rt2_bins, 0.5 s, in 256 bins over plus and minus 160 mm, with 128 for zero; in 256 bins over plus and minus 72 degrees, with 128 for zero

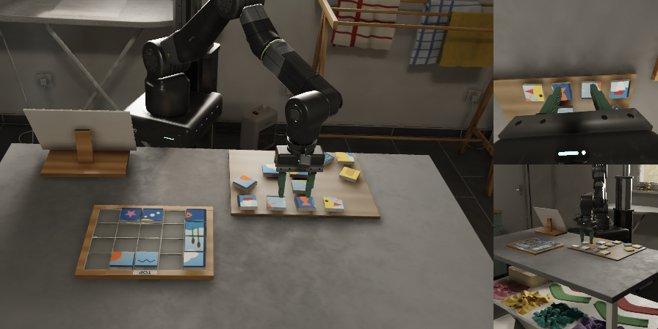R 455 536 72, 0 0 -100, 41 -91 0, 55. Base. Camera 1543 732 862, -80 -24 -55, -32 94 6

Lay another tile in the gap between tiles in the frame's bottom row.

0 101 144 117 128 128 128 127 128 128 128
